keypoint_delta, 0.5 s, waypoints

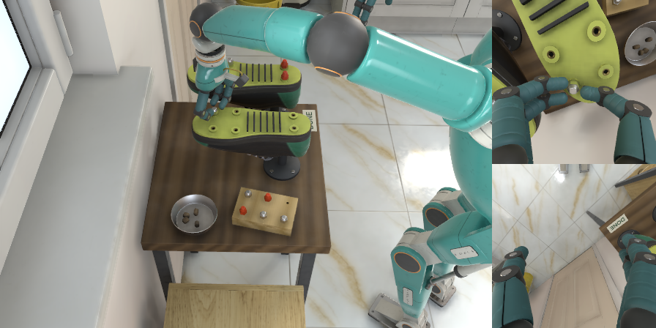R 313 711 1064, 0 100 0, -65 0 -76, 126, tips 0 -75 146, 12 74 147, -12 74 147. L -67 805 818, 0 100 0, -49 0 -87, 15, tips 0 17 130, 12 -15 130, -12 -15 131. Base. Camera 971, 0 77 64, 100 -1 0

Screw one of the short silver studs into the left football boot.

R500500500 L500503500513500496487500504t500501500i500500500m500499500 B500500500
